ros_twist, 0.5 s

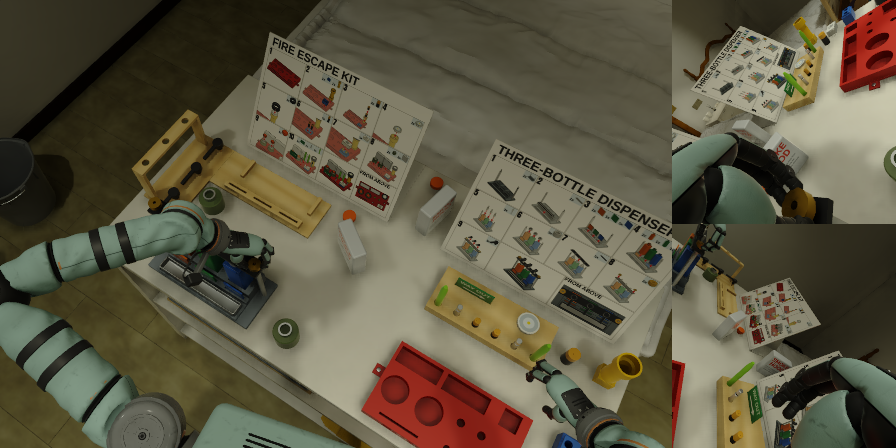R 486 -251 264, 13 16 -98, 63 75 21, 40, tips 13 13 105, 20 65 106, 5 65 105. L 441 304 188, 2 -2 -100, -71 70 -3, 18, tips 13 -22 105, 21 -53 105, 5 -52 105. Base. Camera 168 -58 1192, 38 24 -89, 54 -84 0

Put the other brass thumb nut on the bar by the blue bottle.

right_twist: {linear: {x: 0.000, y: 0.000, z: 0.000}, angular: {x: 0.00, y: 0.00, z: 0.00}}
right_gripper: {position: 0.040}
right_thumb: {thumb_x: 0.000, thumb_y: 0.000, thumb_z: 0.000}
right_index: {index_x: 0.000, index_y: 0.000, index_z: 0.000}
right_middle: {middle_x: 0.000, middle_y: 0.000, middle_z: 0.000}
left_twist: {linear: {x: 0.000, y: 0.000, z: 0.000}, angular: {x: 0.00, y: 0.00, z: 0.00}}
left_gripper: {position: 0.034}
left_thumb: {thumb_x: -0.009, thumb_y: 0.063, thumb_z: 0.013}
left_index: {index_x: 0.007, index_y: -0.052, index_z: 0.012}
left_middle: {middle_x: 0.000, middle_y: -0.031, middle_z: 0.004}
cmd_vel: {linear: {x: 0.000, y: 0.000}, angular: {z: 0.000}}
